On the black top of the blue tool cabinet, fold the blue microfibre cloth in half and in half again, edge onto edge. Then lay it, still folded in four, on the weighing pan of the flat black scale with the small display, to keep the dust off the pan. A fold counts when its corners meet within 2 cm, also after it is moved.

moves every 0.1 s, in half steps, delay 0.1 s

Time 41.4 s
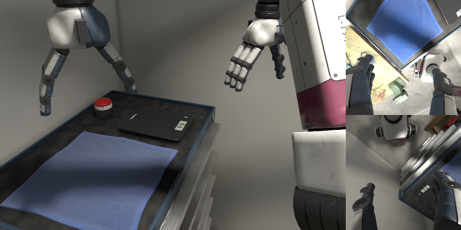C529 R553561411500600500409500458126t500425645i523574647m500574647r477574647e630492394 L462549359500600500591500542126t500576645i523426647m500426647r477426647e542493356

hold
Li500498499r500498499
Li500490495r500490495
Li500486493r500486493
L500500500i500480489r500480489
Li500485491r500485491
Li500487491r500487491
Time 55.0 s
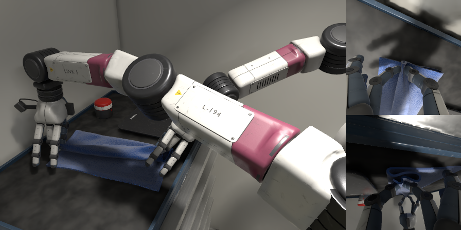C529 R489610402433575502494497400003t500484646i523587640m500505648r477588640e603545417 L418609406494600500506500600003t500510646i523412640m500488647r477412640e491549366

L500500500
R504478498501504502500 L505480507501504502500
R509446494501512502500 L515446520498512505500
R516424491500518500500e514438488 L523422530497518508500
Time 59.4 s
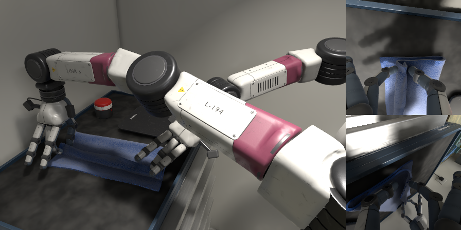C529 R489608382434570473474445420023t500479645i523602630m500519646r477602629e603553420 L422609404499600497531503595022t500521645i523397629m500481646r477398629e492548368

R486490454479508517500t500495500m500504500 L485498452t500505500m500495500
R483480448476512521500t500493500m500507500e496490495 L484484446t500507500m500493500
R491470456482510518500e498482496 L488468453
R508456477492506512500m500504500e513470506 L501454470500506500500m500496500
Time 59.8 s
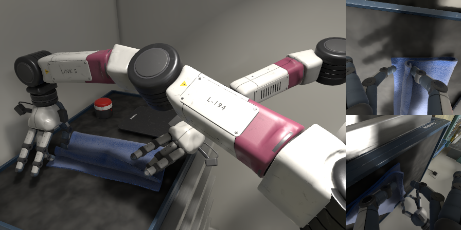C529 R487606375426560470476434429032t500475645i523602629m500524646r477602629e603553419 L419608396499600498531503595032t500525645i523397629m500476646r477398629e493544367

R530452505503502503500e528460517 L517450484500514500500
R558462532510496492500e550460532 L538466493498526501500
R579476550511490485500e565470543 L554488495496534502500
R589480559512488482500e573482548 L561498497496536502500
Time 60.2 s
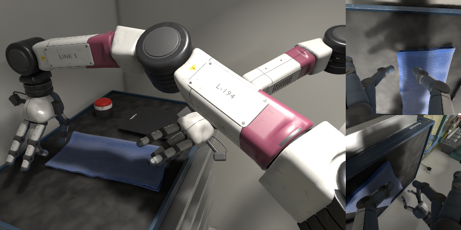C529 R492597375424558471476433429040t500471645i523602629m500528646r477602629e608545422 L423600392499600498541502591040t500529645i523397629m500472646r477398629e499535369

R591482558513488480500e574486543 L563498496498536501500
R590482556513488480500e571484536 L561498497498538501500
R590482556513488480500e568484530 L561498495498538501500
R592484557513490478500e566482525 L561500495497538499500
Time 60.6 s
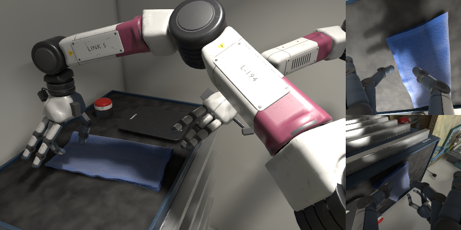C529 R514593388435571472474445421040t500470645i523602629m500528646r477602629e627540433 L437599391496600497566504575040t500530645i523397629m500472646r477398629e517524375

R591482558514490477500e564480519 L561498497498538501500
R590482556514490477500e562476514 L561498495498536501500
R589482555512492476500e556478510 L561498495498536501500
R580482554512492476500e550478506 L561500495498538501500e557476503
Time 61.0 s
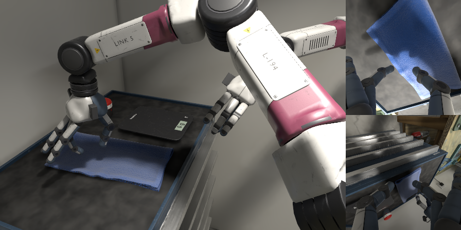C529 R533589400449582476472457414040t500470645i523602629m500528646r477602629e641535436 L450599390495600497584506554040t500530645i523397629m500472646r477398629e529516376

R572484551512492476500e539478501 L561500497498538501500
R564484547512494476500e529476497 L559500496498536501500e549468489
R560486542514494475500e522476495 L561500495498536501500e538452472
R558486541514494477500 L561500495498538501500e529444460
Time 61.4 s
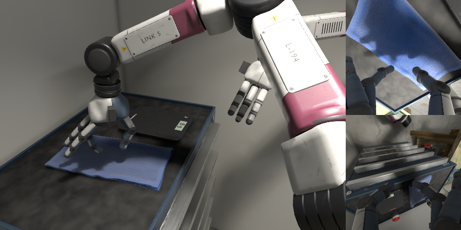C529 R546586410462590480470468410040t500470645i523602629m500528646r477602629e647532436 L461599389493600498594507532040t500530645i523397629m500472646r477398629e538512375

R559484543512494476500 L561498495500538500500e524442452
R561484544512496476500 L561500495500538500500e522450454
R559486543512498476500 L559500497500536500500
R558486541514498475500 L559498497501536502500e531466466
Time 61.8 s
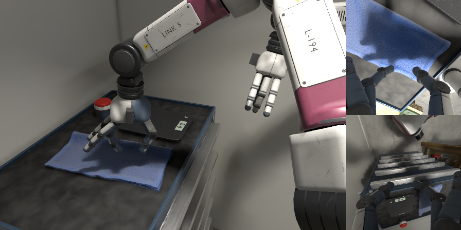C529 R559583419477597488469481407040t500470645i523602629m500528646r477602629e651528435 L474599388492600500600508505040t500530645i523397629m500472646r477398629e544501366

R558486541514498475500 L561498495501536502500e524464458
R558484541513498478500 L560500493500538500500e521466457
R553488539511498478500 L554502495500534500500e521474466
R531492524507500486500 L534500499500520500500
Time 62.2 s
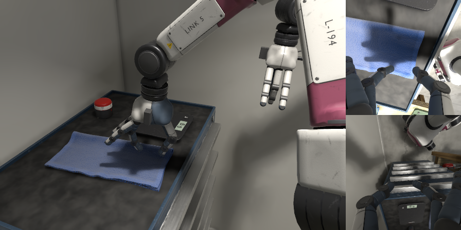C529 R572580428494600497469495405040t500470645i523602629m500528646r477602629e655523433 L487599387491600502597510478040t500530645i523397629m500472646r477398629e550493358

R510496509
hold
hold
hold
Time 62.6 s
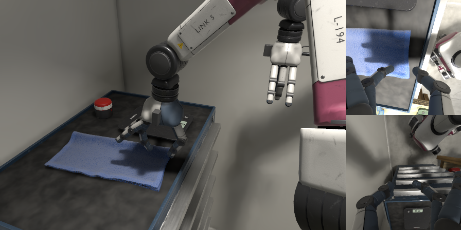C529 R576579431500600500469500405040t500470645i523602629m500528646r477602629e656522433 L491599387491600503595510469040t500530645i523397629m500472646r477398629e551492356

hold
R499500498 L499500498
hold
R499500498
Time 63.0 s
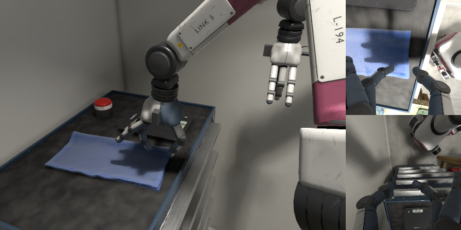C529 R576579431500600500469500405040t500470645i523602629m500528646r477602629e656522433 L491599387491600503595510469040t500530645i523397629m500472646r477398629e551492356

hold
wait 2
L490536508500496500500
L484570515500490500500
R498502501 L486574514
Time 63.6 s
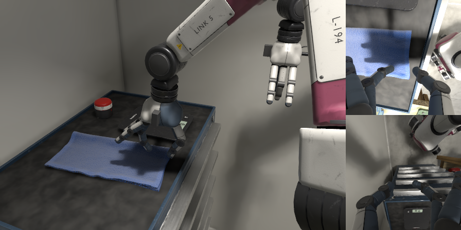C529 R576579431500600500469500405040t500470645i523602629m500528646r477602629e655521433 L490601387491600503595510470040t500530645i523397629m500472646r477398629e550493357

L494554507
L500526500
hold
L500508500t500495500m500505500
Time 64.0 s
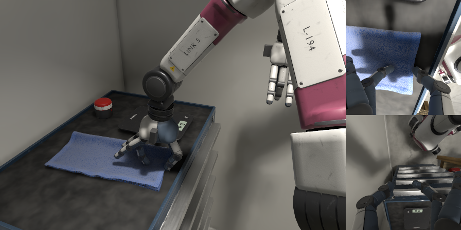C529 R576579431500600500469500405040t500470645i523602629m500528646r477602629e655521433 L489612389491600503596509474039t500529645i523397629m500472646r477398629e543497363

hold
hold
Lt500496500m500505500
Lt500496500m500505500
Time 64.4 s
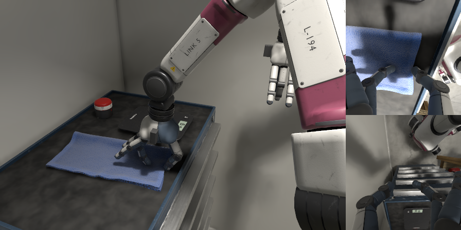C529 R576579431500600500469500405040t500470645i523602629m500528646r477602629e655522433 L489613389491600503596509473033t500526645i523397629m500475647r477398629e543497363

Lm500505500
Lt500496500m500505500
Lt500496500m500505500
Lm500505500
Lt500496501m500505500
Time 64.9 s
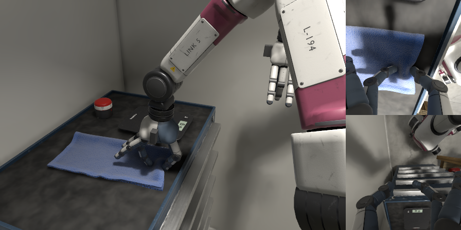C529 R576579431500600500469500405040t500470645i523602629m500528646r477602629e655522433 L489613389491600503596509474026t500523644i523397629m500479647r477398629e543497363

Lm500505500
Lt500496501m500505500
Lt500495500m500505500
Lt500494500m500506500
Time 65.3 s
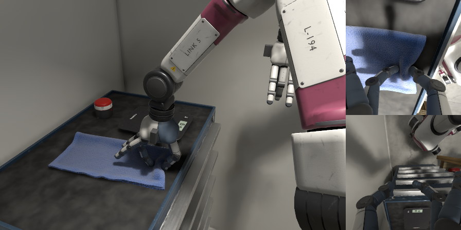C529 R576579431500600500469500405040t500470645i523602629m500528646r477602629e655522433 L489612389491600503596510474019t500519645i523397629m500483647r477398629e543497363

Lt500494500
Lt500495500m500501500
Lt500495500
Lt500494500
hold
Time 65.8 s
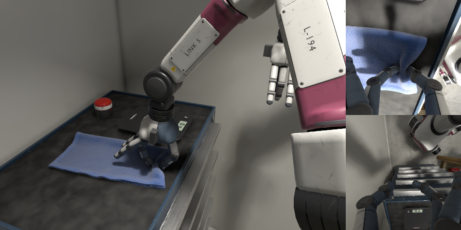C529 R576579431500600500469500405040t500470645i523602629m500528646r477602629e655522433 L488613389490599503596510474012t500514645i523397629m500484647r477398629e543497363

Lt500494500
Lt500494500
Lt500494500m500501500
Lt500493499
Lt500497498m500503499
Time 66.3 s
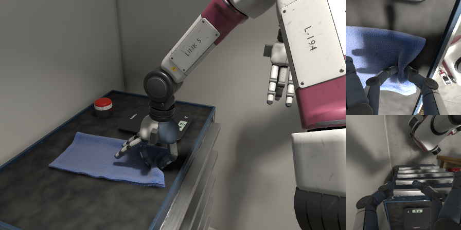C529 R576579431500600500469500405040t500470645i523602629m500528646r477602629e655521433 L489612389491600503596510474008t500508646i523397629m500482647r477398629e543497362

Lt500494497i500502502m500508498r500502501
Lt500491496i500505505m500513496r500506505
Lt500489495i500506505m500515495r500506505
Li500507505r500506505
Li500506505r500506505
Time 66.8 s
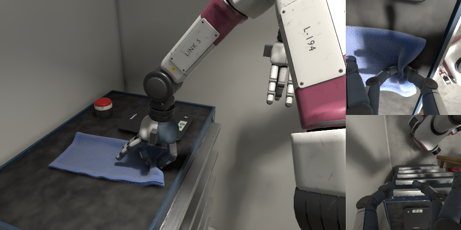C529 R576579431500600500469500405040t500470645i523602629m500528646r477602629e655521433 L488613389490599503596510474006t500507645i523403634m500483646r477404634e543497363

Li500507505r500507505
Li500507504r500507504
Li500507504r500507504
Li500507504r500507504
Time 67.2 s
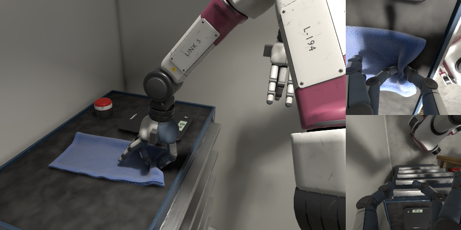C529 R576579431500600500469500405040t500470645i523602629m500528646r477602629e655521433 L488613389490599503596510474006t500507645i523411639m500483646r477411639e543497363

L500498500i500507504r500507504
L502468499i500507504r500507504
L502434499i500506503r500507503
L500414500i500505502
